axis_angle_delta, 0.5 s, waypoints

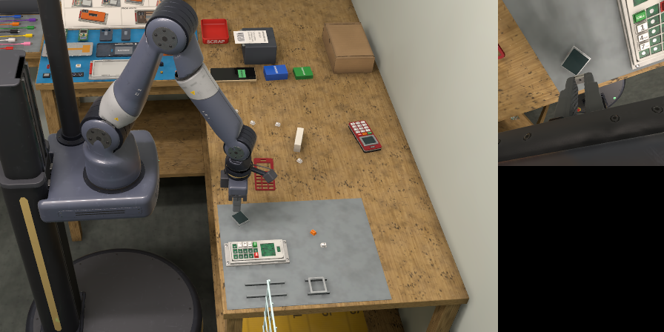R 381 -112 67, 0 1 -100, -11 -99 -1, 12. Base. Camera 223 -1339 1410, 11 71 -70, 99 -11 4

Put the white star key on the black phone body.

position: -1.6 -9.7 -2.1; rotation: -0.03 -0.06 1.00 5.7; gripper: 0.9
base: 0.0 0.0 0.0
